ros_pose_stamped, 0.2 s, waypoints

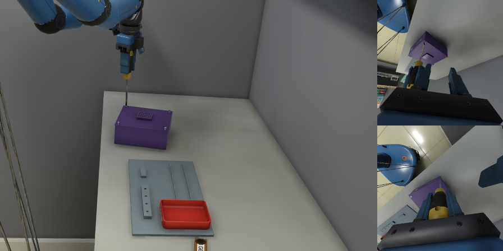R 525 243 214, 2 3 -100, 77 63 3, 32. L 588 329 247, 11 -59 -80, 99 7 9, 44. Base. Camera -185 -1236 735, 51 76 -40, 85 -51 11
right_pose: {position: {x: 0.5248, y: 0.2434, z: 0.2138}, orientation: {x: 0.428, y: 0.904, z: 0.017, w: 0.004}}
right_gripper: {position: 0.0317}
left_pose: {position: {x: 0.5876, y: 0.3287, z: 0.2469}, orientation: {x: 0.658, y: 0.685, z: -0.181, w: 0.257}}
left_gripper: {position: 0.0442}
base: {forward: 0.0000, left: 0.0000, turn_left: 0.000}

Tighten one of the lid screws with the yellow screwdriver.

right_pose: {position: {x: 0.5251, y: 0.2437, z: 0.2124}, orientation: {x: 0.553, y: 0.833, z: 0.015, w: 0.002}}
right_gripper: {position: 0.0000}
left_pose: {position: {x: 0.5878, y: 0.3290, z: 0.2466}, orientation: {x: 0.657, y: 0.685, z: -0.181, w: 0.257}}
base: {forward: 0.0000, left: 0.0001, turn_left: 0.000}
